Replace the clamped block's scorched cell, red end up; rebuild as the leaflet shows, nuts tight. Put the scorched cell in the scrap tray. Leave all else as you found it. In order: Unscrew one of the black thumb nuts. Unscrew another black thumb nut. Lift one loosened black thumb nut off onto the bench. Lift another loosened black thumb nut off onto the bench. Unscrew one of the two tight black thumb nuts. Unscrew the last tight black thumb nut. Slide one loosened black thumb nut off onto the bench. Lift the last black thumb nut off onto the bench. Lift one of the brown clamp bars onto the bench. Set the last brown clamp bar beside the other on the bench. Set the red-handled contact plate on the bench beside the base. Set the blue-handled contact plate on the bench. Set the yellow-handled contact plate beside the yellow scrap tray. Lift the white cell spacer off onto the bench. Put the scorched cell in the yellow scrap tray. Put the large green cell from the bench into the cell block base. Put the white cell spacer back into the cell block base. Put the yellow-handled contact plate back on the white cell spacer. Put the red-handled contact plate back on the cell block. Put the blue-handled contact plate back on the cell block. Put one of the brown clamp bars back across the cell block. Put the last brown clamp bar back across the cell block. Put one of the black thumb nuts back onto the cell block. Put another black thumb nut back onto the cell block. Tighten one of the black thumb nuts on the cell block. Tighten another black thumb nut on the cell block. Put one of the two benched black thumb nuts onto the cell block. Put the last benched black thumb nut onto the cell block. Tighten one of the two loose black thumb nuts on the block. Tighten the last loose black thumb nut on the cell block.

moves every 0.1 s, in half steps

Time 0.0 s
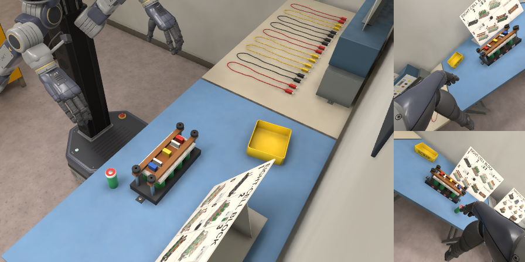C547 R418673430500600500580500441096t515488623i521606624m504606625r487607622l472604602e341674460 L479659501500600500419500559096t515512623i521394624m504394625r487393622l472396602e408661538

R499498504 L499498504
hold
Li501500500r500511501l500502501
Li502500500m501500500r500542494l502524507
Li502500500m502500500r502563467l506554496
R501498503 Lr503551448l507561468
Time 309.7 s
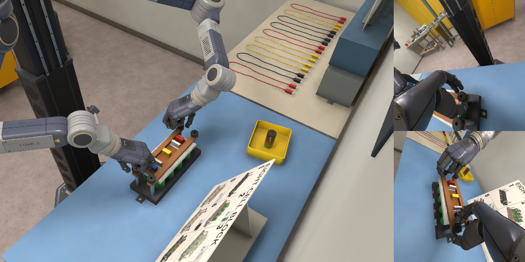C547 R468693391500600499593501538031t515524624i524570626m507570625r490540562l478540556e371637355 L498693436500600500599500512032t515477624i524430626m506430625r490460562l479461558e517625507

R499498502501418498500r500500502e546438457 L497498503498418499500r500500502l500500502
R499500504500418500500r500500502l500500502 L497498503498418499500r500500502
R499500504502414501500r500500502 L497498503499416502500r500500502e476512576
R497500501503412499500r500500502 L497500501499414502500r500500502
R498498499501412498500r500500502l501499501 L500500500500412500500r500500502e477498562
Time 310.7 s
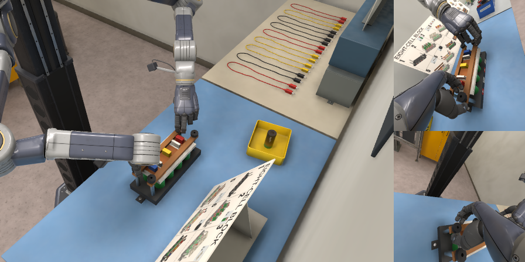C547 R468693391501600500457500590031t515524624i523569626m507570625r490540566l479539559e408625349 L498693436499600500484500599032t515476624i524430626m506430625r490460566l478461559e499638540

R497500501500408500500 L499502504501406498500
R498500499498400499500e589472531 L496502505501398498500
R498500499498396499500 L497502503501392498500
R498500499497394501500e571474537 L498502499501392498500
R497500501499422502500 L496504500503420499500
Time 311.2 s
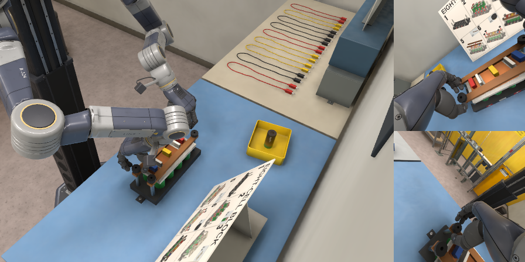C547 R468693391500600500402500518031t515524624i523569626m507570625r490540566l479539559e430618357 L498693436500600498410501544032t515476624i524430626m506430625r490460566l478461559e474665526

R497500501500466500500 L494504504504462500500
hold
hold
R499500502500500500500i500499500m500499500 Lt500499500i500501500m500501500
Rt500505500i500494500m500495500 L497502503502502501500t500495500i500505500m500505500
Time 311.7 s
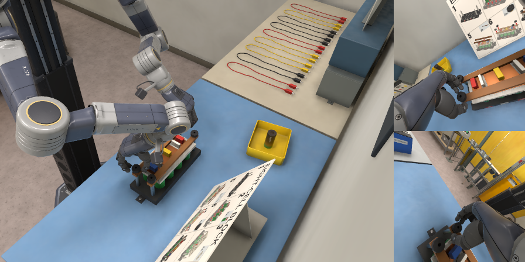C547 R468693391500600500401500510030t515524624i523569626m507569625r490540566l479539559e432618359 L498693437500600500407500536031t515476624i524430626m506431625r490460566l478461559e470668521

L497504503t500495500i500505500
R498498499500502500500i500494500m500494500 Lt500495500i500506500m500505500
Rt500504500i500494500m500494500 L497500501502500501500t500495500i500506500m500505500
Rt500504500i500499500m500494500 L497500501502502501500i500501500m500505500
R499500502500502500500t500503499i500497499m500498499 Lt500498499i499503499m500501499
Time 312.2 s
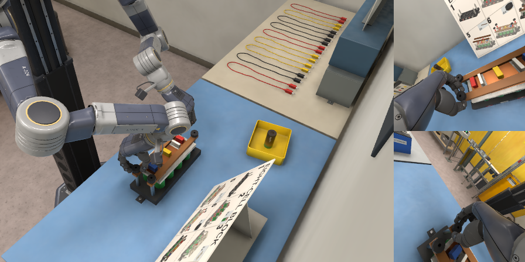C547 R467693391500600500401500511020t515528625i524564626m507563627r490540566l479539559e432618359 L498694437500600501407500537020t515471625i524436626m506436626r490460566l478461559e470668521

Rt501508498i499495498m499496498r500501498l500500498 L497500503t500493498i499505498m500503498r500500499l501500499
R499500502498510499500t501513496i499492497m499494496r500500497 L497500503500510500500t501488496i499508498m500506497r500500497l501500497
R499498502498548499500t501511497i499493498r500500497l501500497e479510488 L497498503500548500500t501490497i499507498m500506498
R499498502500586500500t502512497i499492498m500493498r500500497e454516474 L499498504499588502500t500492498m500505498r500500497
R497498501500602500500r500500497l501501498 L499496502499602502500r500500497l500500498
